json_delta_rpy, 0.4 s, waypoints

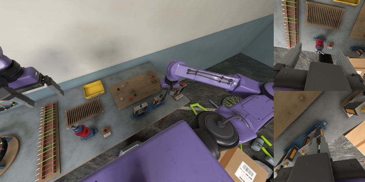R 329 -349 118, 0 1 -100, -47 -89 0, 9. L 442 201 313, 0 0 -100, 0 -100 0, 94. Base. Head -27 55. Camera 114 -32 621, 52 -26 -82, -45 -89 0

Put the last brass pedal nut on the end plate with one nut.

{"right": {"position": {"x": 0.3, "y": 0.5, "z": -1.2}, "rotation": {"roll": -0.1, "pitch": 0.0, "yaw": -58.7}, "grip": 0.00}, "left": {"position": {"x": 0.3, "y": -0.1, "z": -0.4}}, "base": {"forward": 0.1, "left": 0.0, "turn_left": 0.0}}
